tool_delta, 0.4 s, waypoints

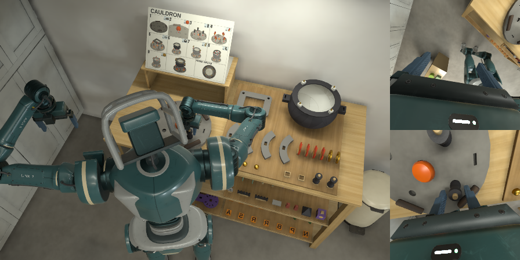R -78 1396 910, -2 100 0, 96 2 -28, 43. L -552 1066 729, 0 100 0, 99 0 10, 110. Base. Camera 1469, -3 84 55, 100 4 0

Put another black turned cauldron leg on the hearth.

R507512454 L500500500
